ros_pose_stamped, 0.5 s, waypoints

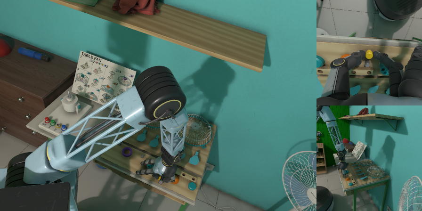R 202 -513 37, 2 4 -100, 51 86 4, 17, tips 0 -21 175, 30 122 159, 0 19 177, -30 121 160. Camera -314 -244 1151, 67 -22 -71, -18 -97 14
pose: {position: {x: 0.2025, y: -0.5131, z: 0.0368}, orientation: {x: 0.266, y: 0.964, z: 0.021, w: 0.007}}
gripper: {position: 0.0166}
thumb: {thumb_x: 0.0000, thumb_y: -0.0214, thumb_z: 0.1754}
index: {index_x: 0.0303, index_y: 0.1221, index_z: 0.1594}
middle: {middle_x: 0.0000, middle_y: 0.0185, middle_z: 0.1773}
ring: {ring_x: -0.0303, ring_y: 0.1211, ring_z: 0.1596}

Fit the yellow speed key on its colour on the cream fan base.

pose: {position: {x: 0.2230, y: -0.4850, z: 0.0646}, orientation: {x: 0.234, y: 0.972, z: 0.021, w: 0.007}}
gripper: {position: 0.0008}
thumb: {thumb_x: 0.0000, thumb_y: -0.0028, thumb_z: 0.1684}
index: {index_x: 0.0303, index_y: 0.1059, index_z: 0.1709}
middle: {middle_x: 0.0000, middle_y: -0.0091, middle_z: 0.1654}
ring: {ring_x: -0.0303, ring_y: 0.1057, ring_z: 0.1703}
